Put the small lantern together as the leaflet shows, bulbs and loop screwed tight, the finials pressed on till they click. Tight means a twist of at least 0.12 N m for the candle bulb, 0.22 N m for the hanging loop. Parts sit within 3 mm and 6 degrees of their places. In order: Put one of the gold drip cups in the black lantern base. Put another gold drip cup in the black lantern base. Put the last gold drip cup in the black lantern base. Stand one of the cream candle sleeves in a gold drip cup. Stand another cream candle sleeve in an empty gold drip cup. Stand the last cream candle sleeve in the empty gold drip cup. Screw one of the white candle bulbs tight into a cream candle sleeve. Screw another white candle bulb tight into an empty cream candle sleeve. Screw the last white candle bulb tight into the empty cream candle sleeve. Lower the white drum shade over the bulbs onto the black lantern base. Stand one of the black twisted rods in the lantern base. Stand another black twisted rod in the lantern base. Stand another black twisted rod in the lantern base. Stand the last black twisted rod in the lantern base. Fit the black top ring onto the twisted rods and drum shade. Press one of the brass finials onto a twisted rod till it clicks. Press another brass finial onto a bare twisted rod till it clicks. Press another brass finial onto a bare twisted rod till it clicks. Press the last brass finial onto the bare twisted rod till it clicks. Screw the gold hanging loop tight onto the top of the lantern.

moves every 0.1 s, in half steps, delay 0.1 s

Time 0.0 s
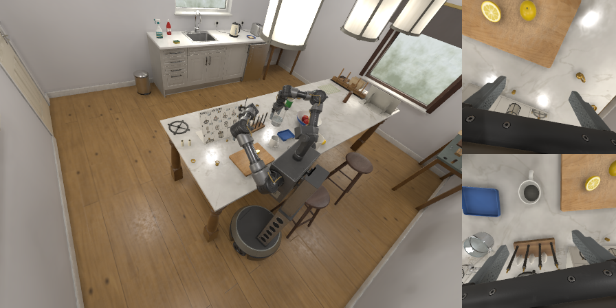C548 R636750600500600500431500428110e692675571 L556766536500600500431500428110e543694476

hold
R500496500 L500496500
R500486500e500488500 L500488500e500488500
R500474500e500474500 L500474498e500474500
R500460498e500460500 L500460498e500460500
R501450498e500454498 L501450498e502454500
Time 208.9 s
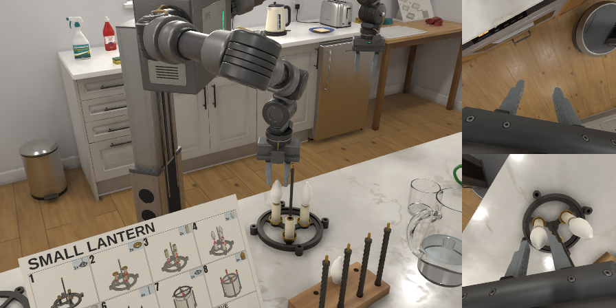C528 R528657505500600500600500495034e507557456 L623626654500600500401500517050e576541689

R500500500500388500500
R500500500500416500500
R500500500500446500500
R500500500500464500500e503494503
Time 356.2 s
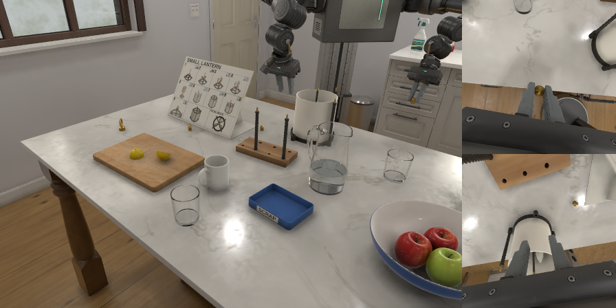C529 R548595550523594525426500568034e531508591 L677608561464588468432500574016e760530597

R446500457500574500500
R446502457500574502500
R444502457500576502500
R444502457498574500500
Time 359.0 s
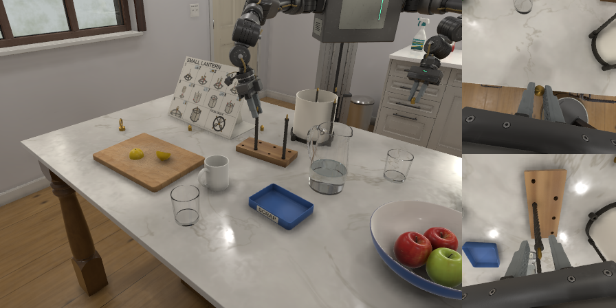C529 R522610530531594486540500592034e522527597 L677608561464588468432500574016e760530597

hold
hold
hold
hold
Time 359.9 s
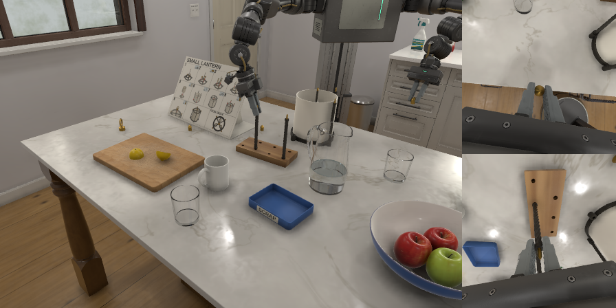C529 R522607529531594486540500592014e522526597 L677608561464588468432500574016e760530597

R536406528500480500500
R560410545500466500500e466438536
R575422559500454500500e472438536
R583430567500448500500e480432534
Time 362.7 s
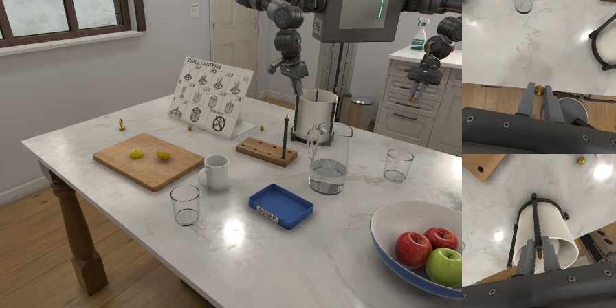C529 R564601563530594516452500588014e516512603 L677608561464588468432500574016e760530597

R496512500
R498510500
R498510500e506498496
R500510500
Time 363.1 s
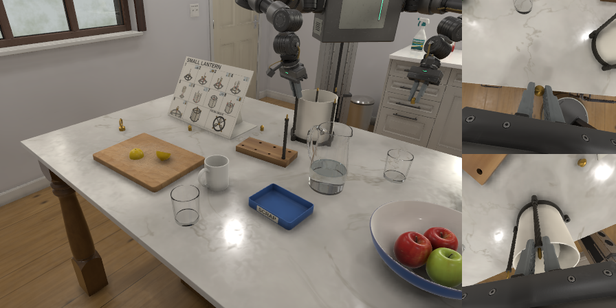C529 R564604563530594516452500588014e516514603 L677608561464588468432500574016e760530597

R500510500
R500512500
R500512500
R500512500
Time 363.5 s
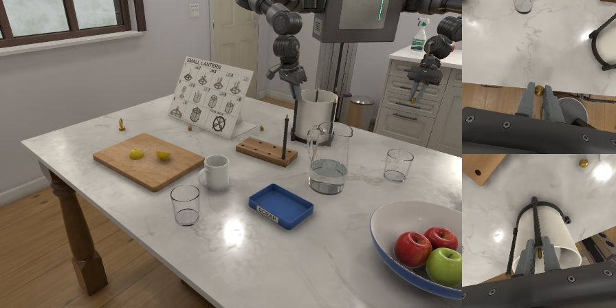C529 R563606563530594516452500588014e516514602 L677608561464588468432500574016e760530597

R500510500
R500510500
R500510500
R500512502
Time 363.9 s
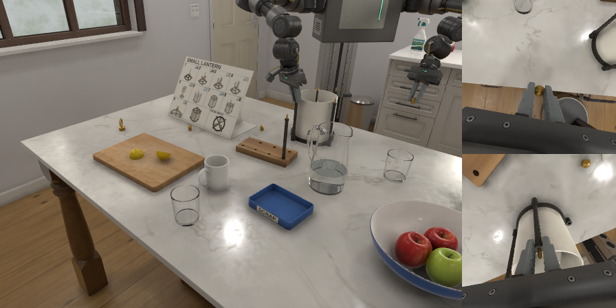C529 R563609563530594516452500588014e516515602 L677608561464588468432500574016e760530597

R500510502
hold
R500500500
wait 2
R500500500502500500510
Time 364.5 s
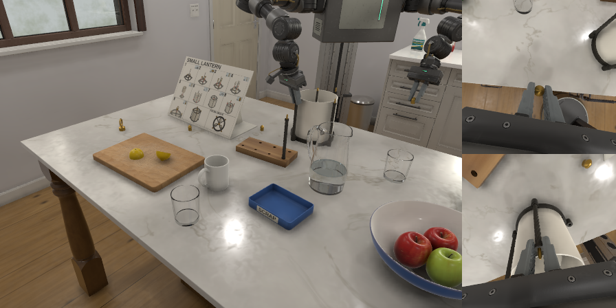C529 R563610563530594516452500588014e517517601 L677608561464588468432500574016e760530597

hold
hold
hold
hold
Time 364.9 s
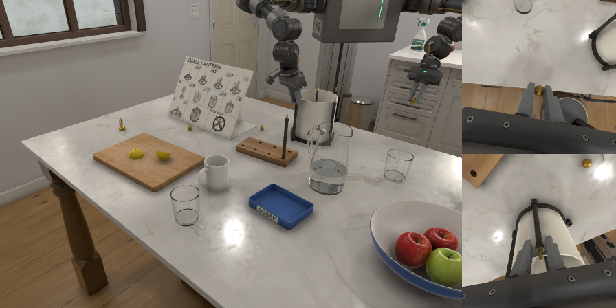C529 R563610563530594517452499588024e517517601 L677608561464588468432500574016e760530597

hold
R500484500
R500458500
R498434492500504500510
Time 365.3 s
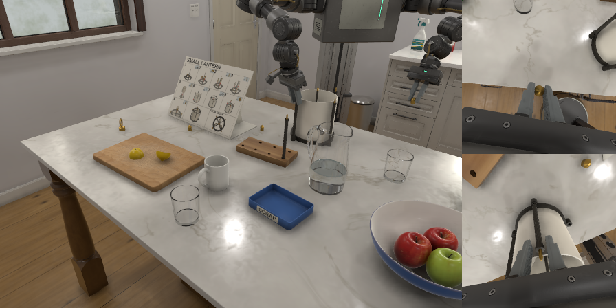C529 R563609563530594517452499588024e517516601 L677608561464588468432500574016e760530597

R494428480500512500500
R488442458500528500500
R481466432500546500500
R473488412500560500500
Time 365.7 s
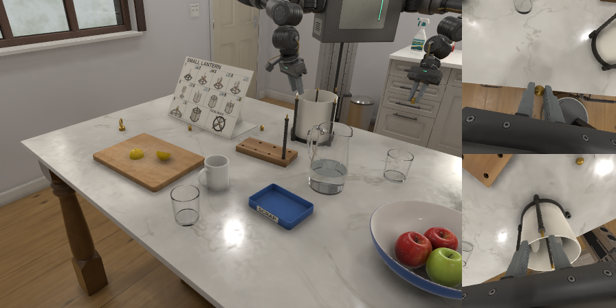C529 R562597559532594514460500592034e516511603 L677608561464588468432500574016e760530597

R469498398500568500500
R467500392500572500500e524510476
R467500390500574502500
R467500396500572502500
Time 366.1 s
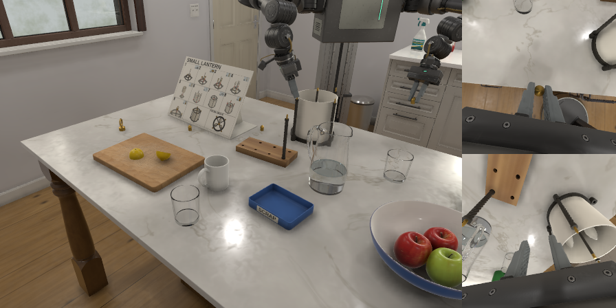C529 R556595540535594500502499600034e519513600 L677608561464588468432500574016e760530597

R469500402498566502500
R471500416498558500500
R475500430498548500500
R481500448500536502500
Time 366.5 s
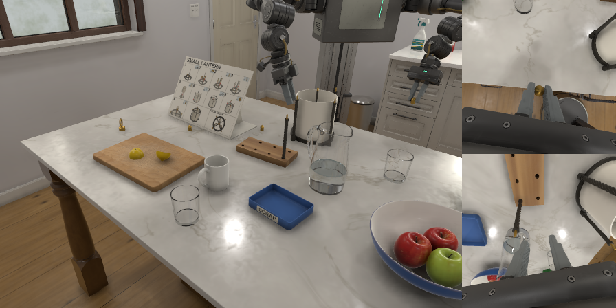C529 R550595521531594485546499589034e527516593 L677608561464588468432500574016e760530597

R488498464500524502500
R494500480498514502500
R496500492498506500500
hold
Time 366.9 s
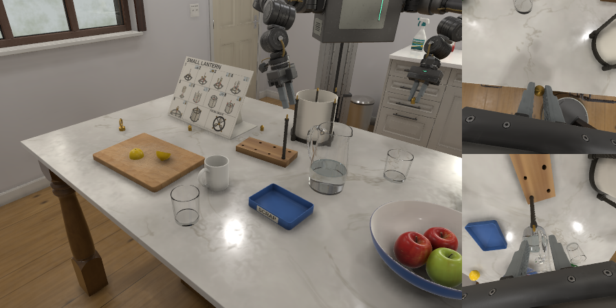C529 R548595513527594480562499579034e532517589 L677608561464588468432500574016e760530597

hold
R500500500
R500504498
R500520498500500502500
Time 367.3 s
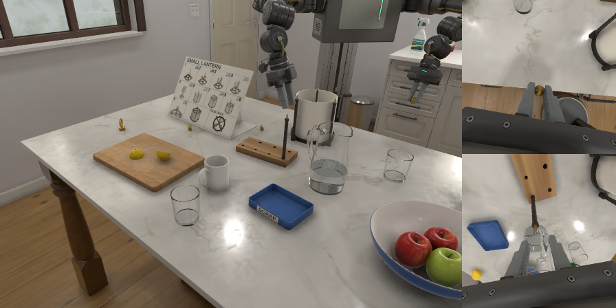C529 R547595513527594479562499578034e532518589 L677608561464588468432500574016e760530597

R498540496
R498552496
R498554498
R498550500
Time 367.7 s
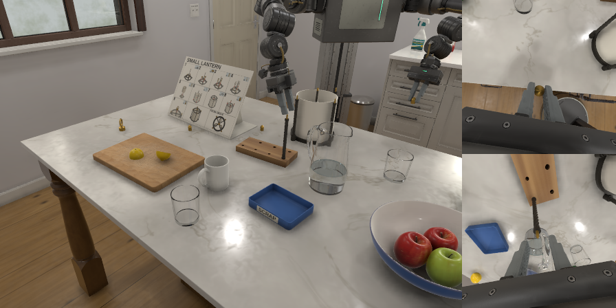C529 R547601512527594479562500578034e534522588 L677608561464588468432500574016e760530597

R498542502
R500526502
hold
hold
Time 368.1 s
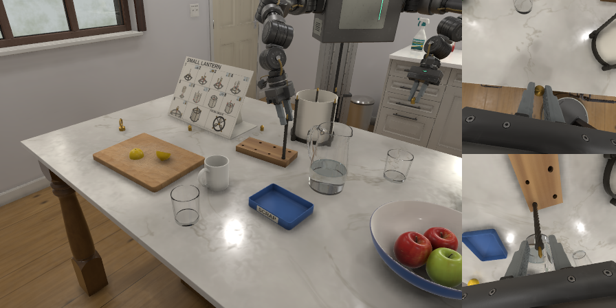C529 R547610512527594479562500578034e535527587 L677608561464588468432500574016e760530597

R500500500500502500466
hold
hold
hold
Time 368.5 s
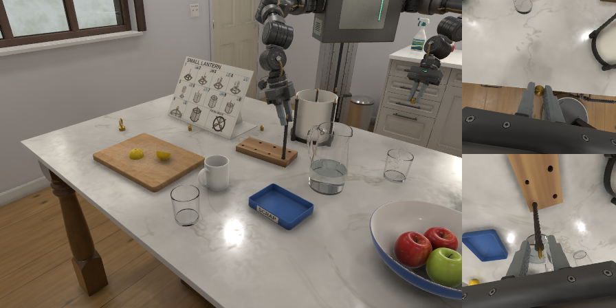C529 R547610512527594479563500578024e535527587 L677608561464588468432500574016e760530597

hold
hold
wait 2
R500472500 L520496510
R502442502 L542492520
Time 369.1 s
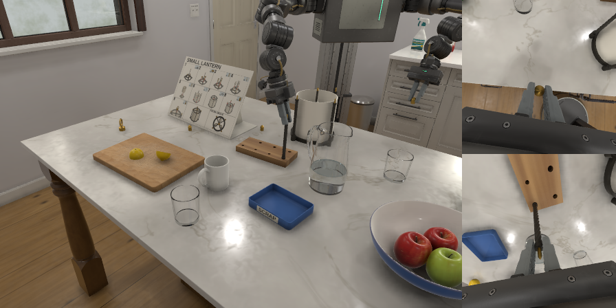C529 R547610512527594479563500578014e535527587 L677608561464588468432500574016e760530597

R518412510498498500500 L570488533
R538404524e468438522 L584488541
R562412537500496500500e464444526 L592486547500502500500
R576426547e468456526 L594486547
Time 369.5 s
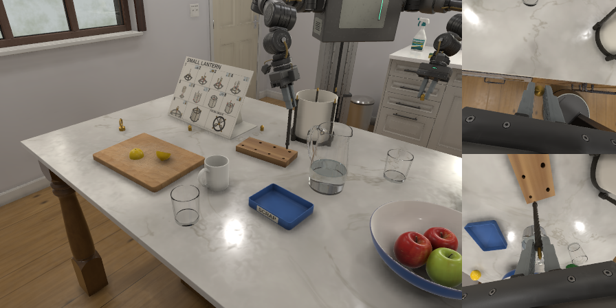C529 R551594514526594478562501578014e530518590 L690606567464588468432500574016e771529604

R583442553502496500500e470470526 L594490547
R585440551500496500500e482470518 L592484541
R585440553500496498500e490472512 L588486541
R585440553500496498500e498468508 L582488541500502500500
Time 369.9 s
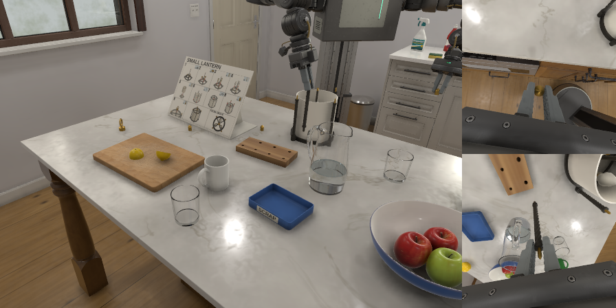C529 R567582524526594479560501580014e525511595 L709603576464588468433500574016e787526620

R585438555502496498500e506468502 L566490535
R587440553502494500500 L548494522
R587438551e518458496 L524496510
R586442549500496500500e524448496 L508498502
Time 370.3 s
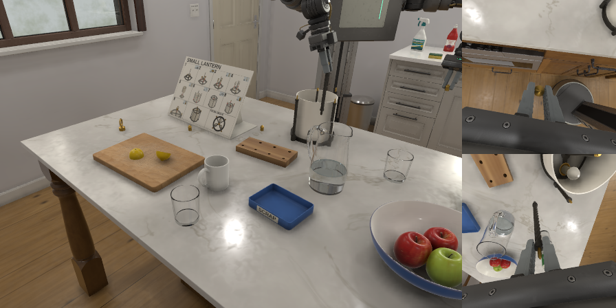C529 R584570535527594480558501581014e525505596 L721601582464587468434500575016e796525635

R587444553500496498500e530450494
R589450557502494498500e536456490
R593454559e542450490 L500500502
R595462559500496500500e548450488
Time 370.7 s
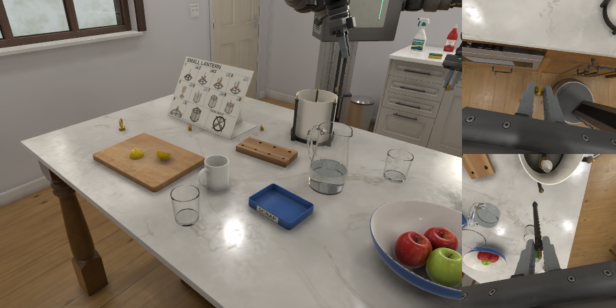C529 R601559545528594481556500583014e531495595 L721601582464588468434500575016e797525636

R593468557500496500500e552460487
R589472555500494500500e554468485
R572478545e546476486
R554484535500496500500e536482490
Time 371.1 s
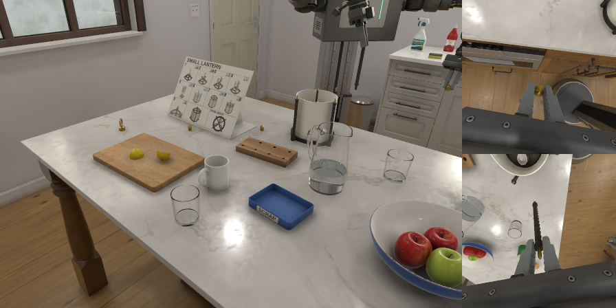C529 R619554556528594481554501584014e541487592 L721601582464588468434500575016e797525636

R528490518e520490494
Re506496498
hold
hold
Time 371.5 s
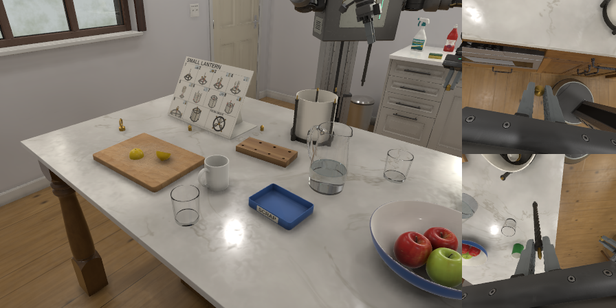C529 R625552559529594482553501585014e546484590 L721601582464588468434500575016e797525636

hold
hold
hold
B500500494
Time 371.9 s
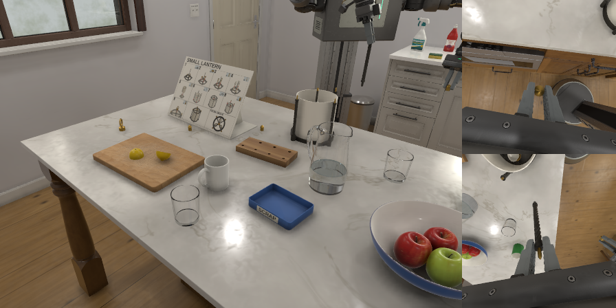C529 R624552559529594482553501585014e546484590 L721601582464588468434500575016e797525636

B500500484
B500500472
R494500500 B500500461
L494498498 B500500452
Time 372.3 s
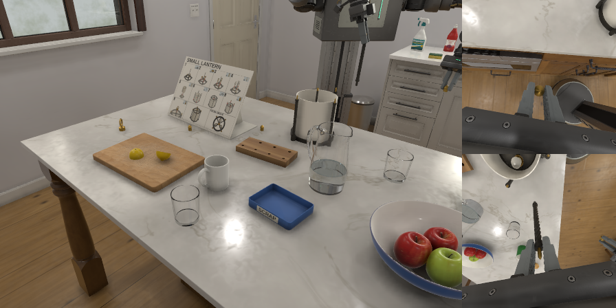C529 R617552561527594480557501582014e542484595 L715601578462588470438500578016e794525630

B500500443
R498498502 B500500435
R498498502 B500500429
L498500502 B500500423
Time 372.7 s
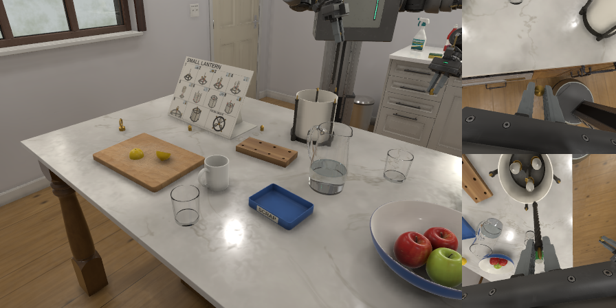C529 R595552568524594476570501571014e528485613 L694601567458588477452500588016e782525607

B500500420
B500500418
B501500418
B501500420
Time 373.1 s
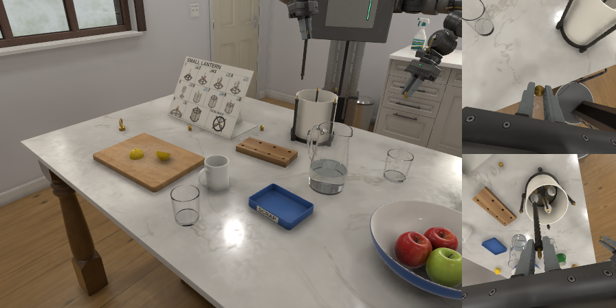C529 R567552583517594471585501553014e513485642 L663601560454588488474500597016e759525578

B500500423
B500500429
B500500435
B500500444
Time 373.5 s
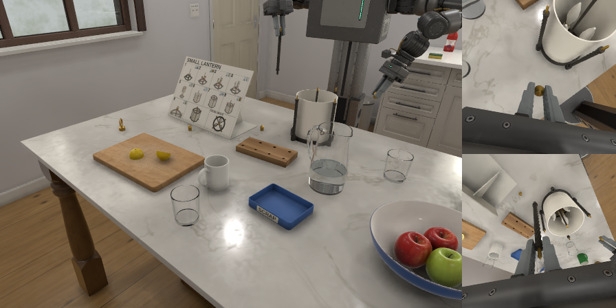C529 R545552603511594468594501533014e505485673 L634601559452588498496500600016e730525555

B500500453
B501500463
R504498498 L504500498 B501500474
B500500485
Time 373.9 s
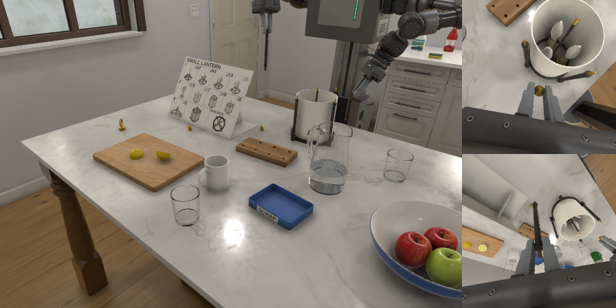C529 R534552617506594466598501520014e504485694 L617601562452588504509500600016e710525544

R504498496 L506500498 B496500498
R504498498 B486500511
L506498502 B471500525
B456499537
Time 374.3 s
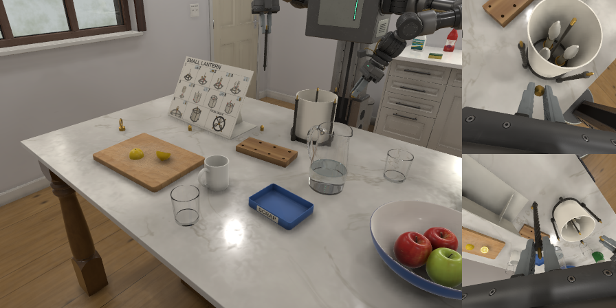C529 R536553618507594467598500520014e505484697 L619602563453588505509500600016e709525545

R516492510 B447498545
L516492510 B445498546
L510494508 B450498540
R494500500 B460499532
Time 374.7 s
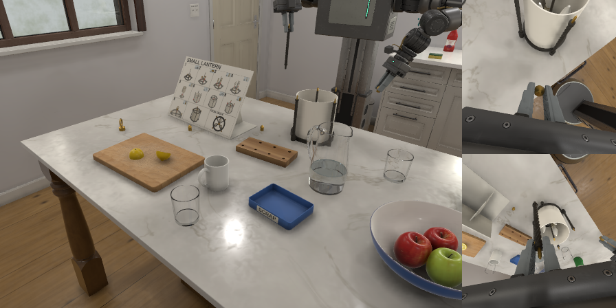C529 R562551623510594467595501532014e519485696 L651601579451587498497500600016e739525569

B475499520
L484506490 B493500510
R486506490 L488504490 B513500512
B531500523
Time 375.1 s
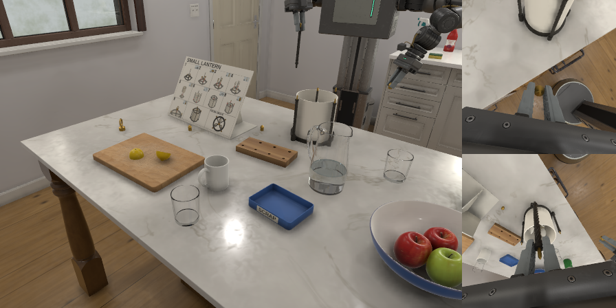C529 R571551625512594468593501537014e527484696 L663601586452587495491500600016e755525584

B542501534
R502504488 L502506490 B545501538
R504502492 B539501532
B523500519
